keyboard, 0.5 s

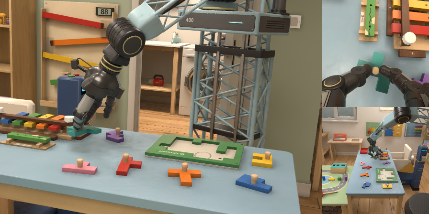R -208 298 1137, -43 88 20, 27 -9 96, 11, tips 0 -18 176, 30 110 168, 0 17 178, -30 110 168. Camera 388, 1 21 98, 100 -6 0

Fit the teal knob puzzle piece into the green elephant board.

> d43 w13 q31 x11 thumb 0 1 0 index 0 -7 5 middle 0 -2 -1 ring 0 -7 5
